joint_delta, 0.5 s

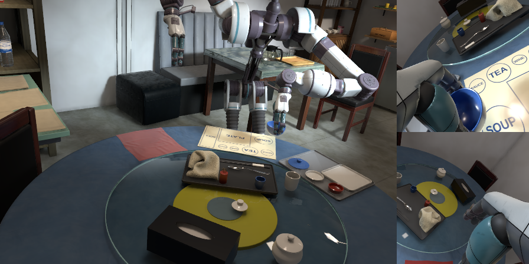R joints 26 147 -34 119 -16 16 149, 529 -560 442, 0 0 -100, 100 0 0, 119, tips 21 -14 152, 30 130 154, 6 130 155. L joints 78 37 -88 135 20 -89 80, 482 -21 104, 1 0 -100, -97 25 -1, 92, tips 22 -1 155, 30 -116 157, 6 -110 155. Torso joints 484. Base. Camera 1977 -734 794, -88 19 -43, 16 98 9

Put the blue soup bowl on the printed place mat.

R502500500500500500500500 L475450468498458476508486t499491501i500503501m501508499 B500500500
